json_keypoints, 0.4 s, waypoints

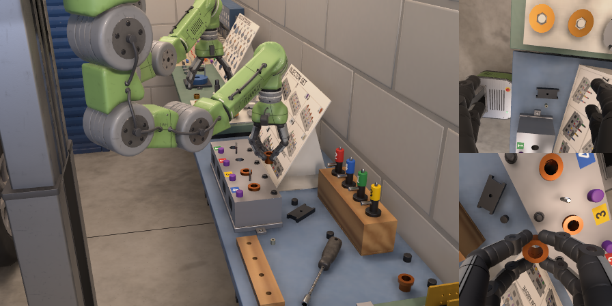R 447 74 142, 0 0 -100, -92 40 0, 6, tips 19 -11 146, 18 11 145, -18 11 145, -18 -11 146. L 357 528 219, 0 0 -100, 100 9 0, 126, tips 18 74 147, 18 -74 147, -18 -74 147, -18 74 147. Base. Camera 131 -1096 682, 16 90 -41, 98 -18 -2
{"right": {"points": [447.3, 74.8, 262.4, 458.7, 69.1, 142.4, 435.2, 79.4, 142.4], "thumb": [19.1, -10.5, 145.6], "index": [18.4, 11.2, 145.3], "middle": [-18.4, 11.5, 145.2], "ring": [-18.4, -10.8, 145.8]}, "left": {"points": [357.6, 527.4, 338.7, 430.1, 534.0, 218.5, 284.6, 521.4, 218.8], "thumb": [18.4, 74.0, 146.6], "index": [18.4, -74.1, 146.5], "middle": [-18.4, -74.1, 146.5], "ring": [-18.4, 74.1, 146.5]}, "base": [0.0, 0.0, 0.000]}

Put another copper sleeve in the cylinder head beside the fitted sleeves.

{"right": {"points": [406.2, 160.4, 253.3, 415.2, 156.8, 133.3, 396.9, 164.9, 133.3], "thumb": [18.8, -7.5, 144.5], "index": [18.4, 5.6, 143.3], "middle": [-18.4, 6.8, 143.4], "ring": [-18.4, -5.1, 143.7]}, "left": {"points": [357.6, 526.4, 339.3, 430.2, 531.9, 219.1, 284.5, 521.3, 219.4]}, "base": [-0.5, 0.6, 0.000]}
